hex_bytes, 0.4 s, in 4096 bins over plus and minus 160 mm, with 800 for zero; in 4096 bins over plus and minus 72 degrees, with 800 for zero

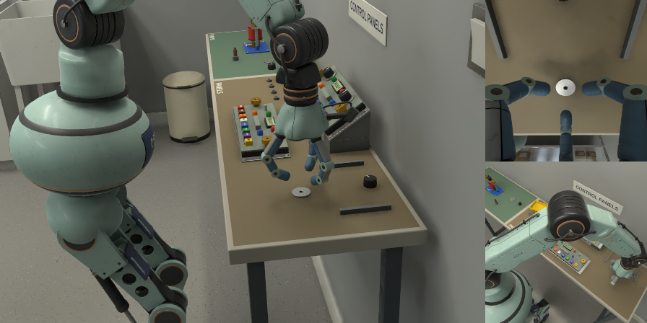R 76 508 975, 0 100 -1, -43 -1 -91, 49, tips 0 -32 134, 28 16 134, -28 16 134. Base. Camera 542, -3 43 90, 100 7 0

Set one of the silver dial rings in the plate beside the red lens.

8097F2848800800800A6A800800800800800800800800800800800800
